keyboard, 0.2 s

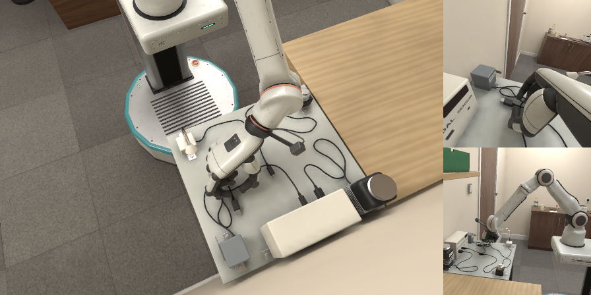R 34 712 163, 12 91 -39, -95 0 -31, 9, tips 25 45 154, 25 89 156, 9 62 104, -14 57 93, -31 55 84. Base. Camera 1537, 0 92 38, 100 0 0

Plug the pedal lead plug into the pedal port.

> a5 r8 w13 x6 thumb 0 1 -1 index 1 -4 -1 middle 0 0 -2 ring 0 1 -2 little 0 0 -2
